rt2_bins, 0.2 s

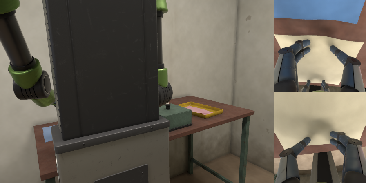R 366 -10 21, 0 -2 -100, -2 -100 2, 52, tips 0 -35 145, 12 34 147, -12 34 147. L 562 -15 21, 0 2 -100, -2 -100 -2, 52, tips 0 35 146, 12 -34 147, -12 -34 147. Base. Camera -542 132 474, 88 -42 -20, -44 -90 -4

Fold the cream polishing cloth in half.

0 128 128 127 128 128 128 151 128 128 128 128 128 128 128 128 128 129 129 126 128 128 128 149 128 128 128 128 128 128 128 128 128 128 128 128
